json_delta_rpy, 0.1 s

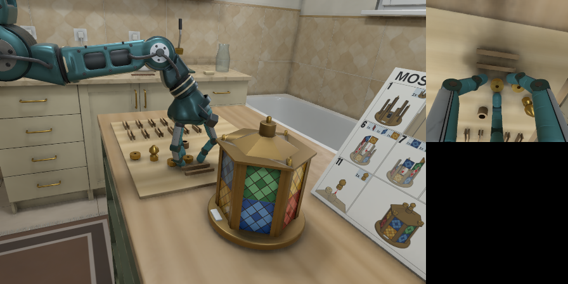R 402 -181 24, 0 1 -100, -74 67 0, 41, tips 0 -29 152, 25 15 153, -25 14 153. Base. Camera -6 -637 324, 68 63 -39, 70 -71 7

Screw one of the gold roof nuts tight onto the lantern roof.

{"arm": {"grip": 0.21}}
